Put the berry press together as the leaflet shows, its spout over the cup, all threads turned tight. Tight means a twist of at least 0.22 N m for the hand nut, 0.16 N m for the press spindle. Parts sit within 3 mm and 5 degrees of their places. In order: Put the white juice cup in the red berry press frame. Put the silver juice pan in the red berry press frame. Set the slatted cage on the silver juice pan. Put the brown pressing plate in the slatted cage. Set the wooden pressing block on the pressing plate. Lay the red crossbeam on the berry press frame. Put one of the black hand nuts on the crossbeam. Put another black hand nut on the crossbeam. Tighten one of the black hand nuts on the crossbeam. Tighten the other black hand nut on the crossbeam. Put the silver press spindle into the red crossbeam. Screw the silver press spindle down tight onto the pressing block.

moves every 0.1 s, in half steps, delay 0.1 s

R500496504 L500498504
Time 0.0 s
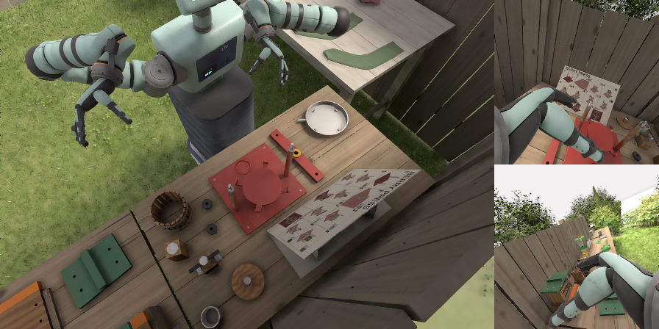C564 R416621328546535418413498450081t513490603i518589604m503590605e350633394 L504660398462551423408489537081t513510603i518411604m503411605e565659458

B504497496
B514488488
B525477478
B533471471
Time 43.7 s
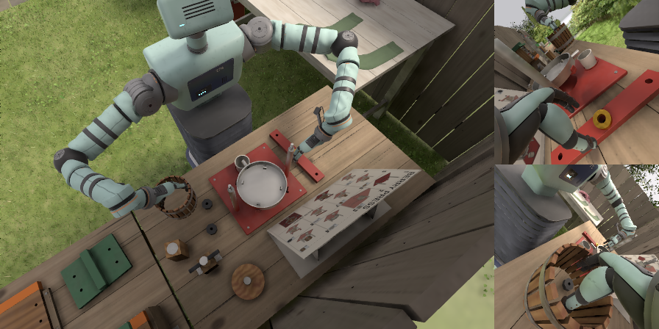C564 R425710323500600499579501561080t514498605i518589604m503592605e349685344 L538731370493599509578500562058t512496605i518425605m503425605e574675449

R574436546502510500500m499515494
R580444547500510498500t502483493
R586452546500510498500t502484493m499514494
R590458546502508498500t503484494m499513494
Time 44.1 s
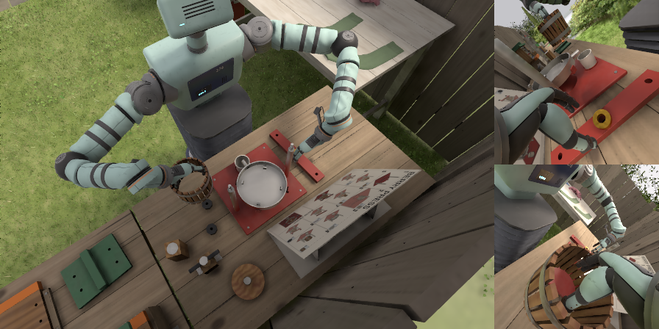C564 R442697332499600500584501554080t513498605i518589604m503592605e357678336 L538731370492599509578500562058t512496605i518425605m503425605e574675449

R594464543500508498500t503485494m499513495
R597470539500508498500t503486494m499513495
R600476533500508496500t502487494m499512495e604510460
R603486522500510496500e609512469
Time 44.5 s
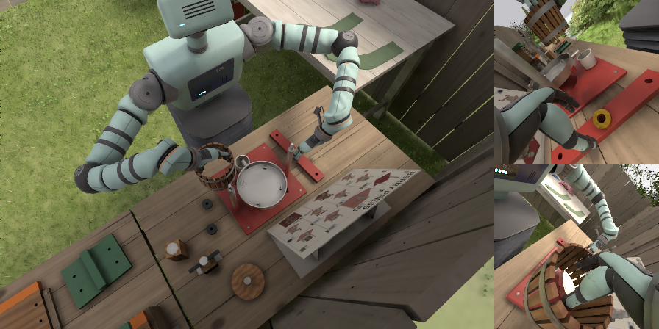C564 R463691341499600500587501549079t514498605i518589604m503592605e376677326 L538731370493599509578500562058t512496605i518425605m503425605e574675449

R603496506500512498500m499511496e602512478
R598508491500514498500e595514489
R590522481500514498500
R580530477500512498500
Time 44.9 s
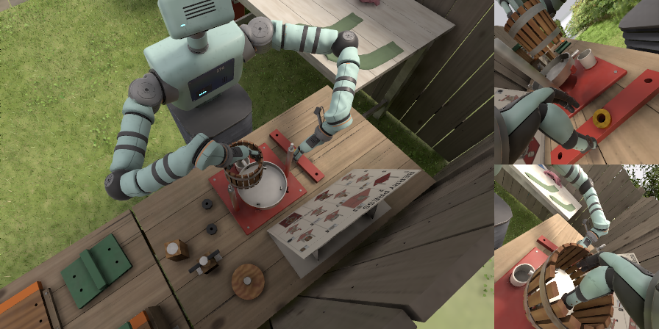C564 R485692341499600501592501540079t514498605i518589604m503592605e398679321 L538731370492599509578500562058t512496605i518425605m503425605e574675449

R564536478498510498500m499510497
R541536485498506498500
R519528494500504498500
R506514499m500509497
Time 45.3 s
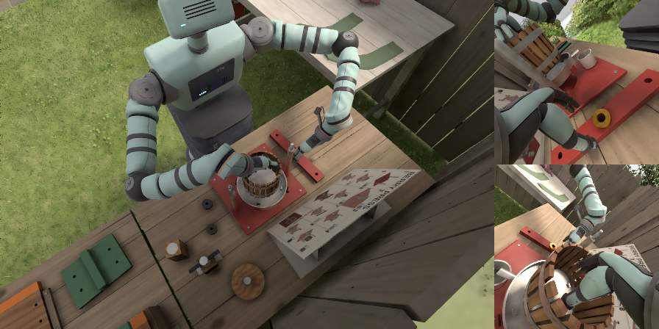C564 R497700336499600501594501535080t514498604i518589604m503591605e409683321 L538731370492599509578500562058t512496605i518425605m503425605e574675449

R500502502498500498500
hold
Rm499508497
hold
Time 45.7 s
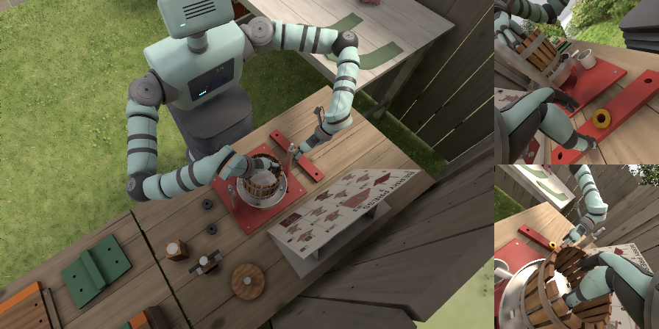C564 R498701336500600500594500534081t515495603i518589604m504593604e410685322 L538731370492599509578500562058t512496605i518425605m503425605e574675449

Rt500494498m499500500
Rt500494498m500500501
Rm500499501
Rt499496498m501499501
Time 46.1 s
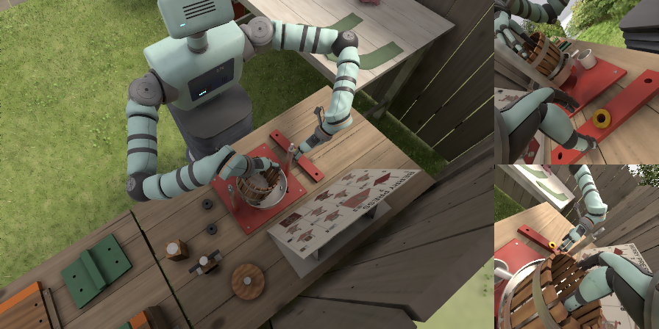C564 R498701336500600500594500534081t515489601i518589604m503593604e409685322 L538731370492599509578500562058t512496605i518425605m503425605e574675449

R498498500
Rm501500500
Rt499498499
Rt498499499
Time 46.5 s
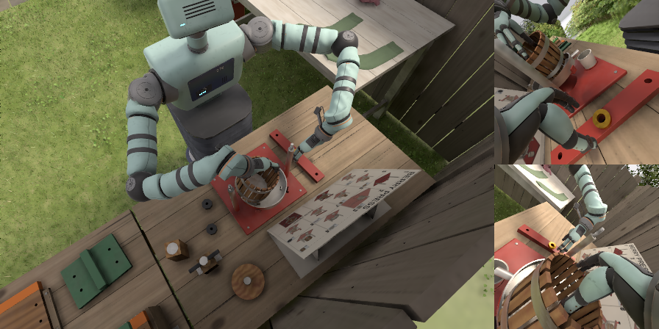C564 R498701336500600500594500534081t514486600i518589604m504591605e409685322 L538731370492599509578500562058t512496605i518425605m503425605e574675449

Rm499500500 L498496502
Rt499507503i500494501m499496500
Rt500514504i500492501m499491500
R496498500t500514504i500493501m500489500
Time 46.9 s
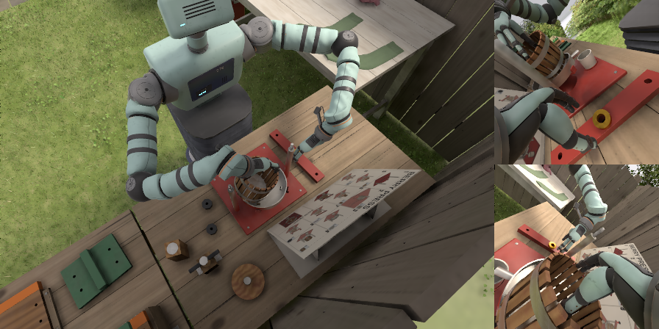C564 R498701336500600500594500534081t513491602i518584605m503586605e409685322 L538731370492599509578500562058t512496605i518425605m503425605e574675449

R496498502500500502500i500495500m500495500
R498498502498500504500t500506501i500499500
R498498502497500506500t500512500i500486500m500483500
R496500502497500510500t500505498i500492500m500487500
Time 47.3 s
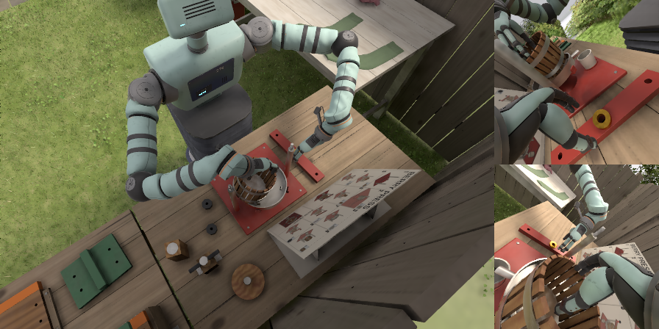C564 R497701336497600499594503534060t513505605i518577606m503577605e410684322 L538731370492599509578500562058t512496605i518425605m503425605e574675449

R496500502495500513500t500497499i500500499m500497500
R494500501496500515500i500507500m500508500
R494500501494500517500t500494500m500509500
R492500501494500517500i500502500
